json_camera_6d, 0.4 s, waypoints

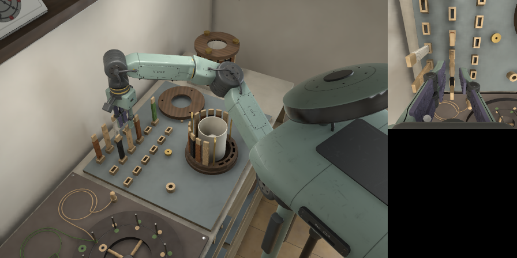R -236 -24 1252, 0 70 72, 89 33 -33, 24. Base. Camera 1916, 0 -70 -72
{"arm": {"position": [-0.236, -0.024, 1.252], "rotation": [0.464, -0.637, 0.616, 0.886, 0.330, -0.326], "gripper": 0.024}, "base": [0.000, 0.000, 0.000]}

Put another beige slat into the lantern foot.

{"arm": {"position": [-0.235, -0.008, 1.269], "rotation": [0.459, -0.638, 0.618, 0.888, 0.326, -0.323], "gripper": 0.024}, "base": [0.000, 0.000, 0.000]}
